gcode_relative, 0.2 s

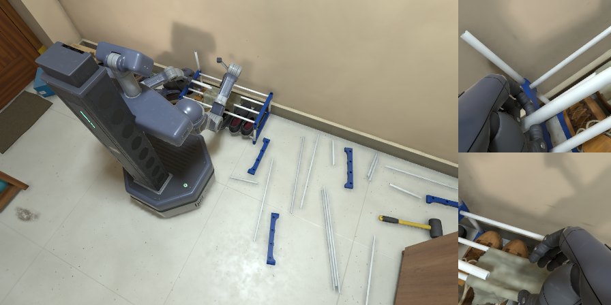R 584 -72 345, -26 47 -84, 96 2 -29, 40, tips 15 20 124, 21 74 125, 4 76 125, -12 78 122, -28 79 109. L 567 167 268, 13 -1 -99, -99 -2 -13, 2, tips 17 -34 106, 19 -57 108, 6 -45 63, -10 -42 56, -22 -42 51. Base. Camera -406 -697 1586, 40 26 -88, 46 -89 -5

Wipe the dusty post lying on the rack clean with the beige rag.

T1 G91 G1 X0.1 Y0.4 Z-0.1 A0.4 B0.1 C-0.1 S45.9
T2 G91 G1 X5.1 Y43.3 Z-10.9 A0.5 B3.5 C0.0 S0.0
